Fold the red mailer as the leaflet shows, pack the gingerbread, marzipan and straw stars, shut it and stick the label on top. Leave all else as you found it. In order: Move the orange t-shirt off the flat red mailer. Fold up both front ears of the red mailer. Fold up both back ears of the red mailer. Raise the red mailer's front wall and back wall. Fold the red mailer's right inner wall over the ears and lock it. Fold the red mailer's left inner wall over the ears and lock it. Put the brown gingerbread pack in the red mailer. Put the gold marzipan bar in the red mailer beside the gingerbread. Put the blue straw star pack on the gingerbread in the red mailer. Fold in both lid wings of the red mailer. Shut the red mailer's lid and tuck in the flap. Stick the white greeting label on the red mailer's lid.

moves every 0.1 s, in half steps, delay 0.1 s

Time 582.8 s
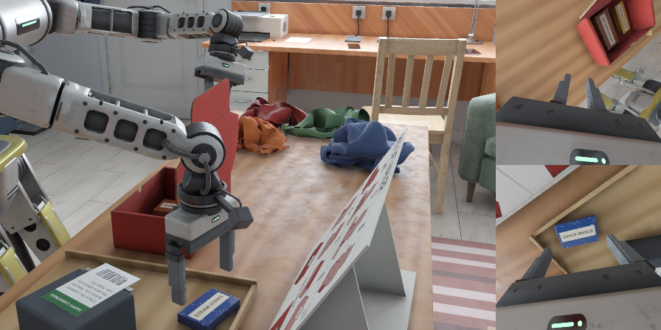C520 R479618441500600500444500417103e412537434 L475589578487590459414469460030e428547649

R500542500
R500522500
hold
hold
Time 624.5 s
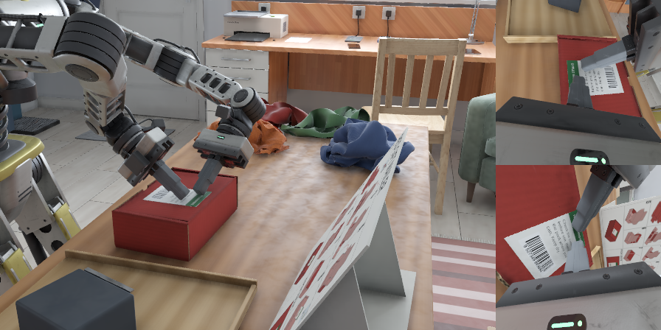C520 R465609507572564474560423478000e438532464 L471610513456563436418500557000e450565603

R452510519
R434512524
R429512525
R429512525e512528544
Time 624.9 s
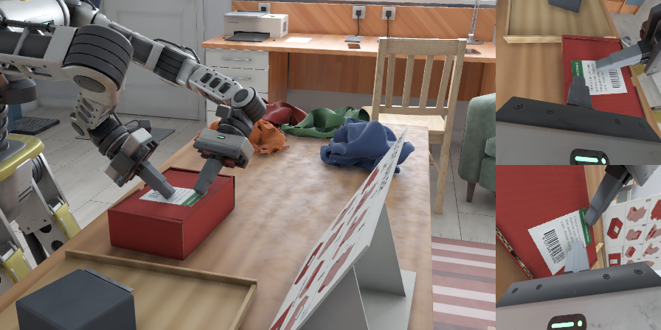C520 R457610510574562473558422478000e440537468 L471609513456563436418500557000e450565603

R433508525e512518551
R453482517
R476456508
R494458501
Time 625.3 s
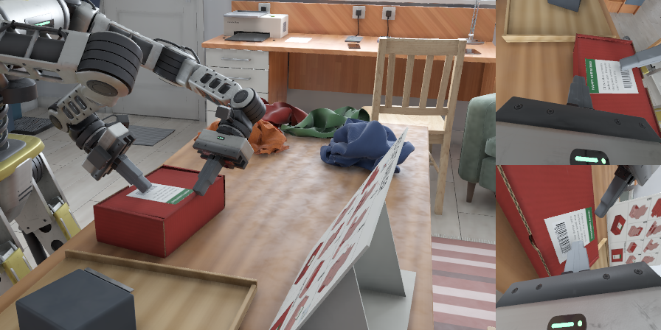C520 R445607514573563474559423478000e442540476 L471610513456564437418500557000e450565603

hold
hold
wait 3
R503502499
hold
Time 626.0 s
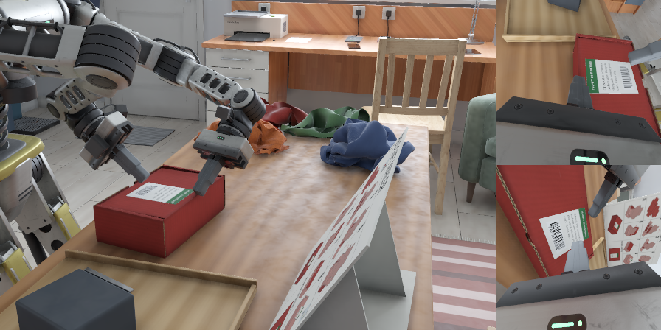C520 R445603515572564474560423478000e442537475 L471610513456564437418500557000e450565603

hold
hold
R508468491507506512500 L506480502509496497500
R513434480512510522516 L509446504516490494500
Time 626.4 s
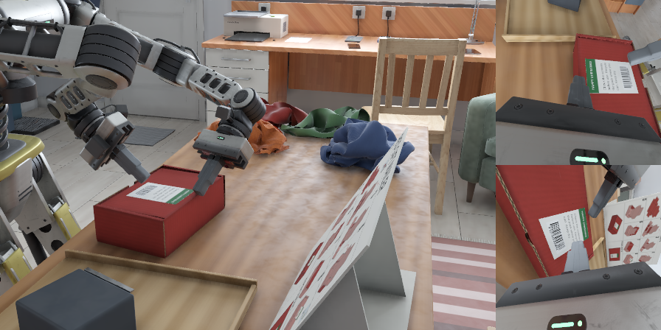C520 R445603514571565474561424477000e442537475 L471610513456564437418500557000e450565603

R510418463516512527500 L512418518519488493500
R501418451518512531540e429422382 L510420543522486493520e520434549
R498422441518514531531 L509440570522486493500
R496424437518514531526 L503462590520486494526
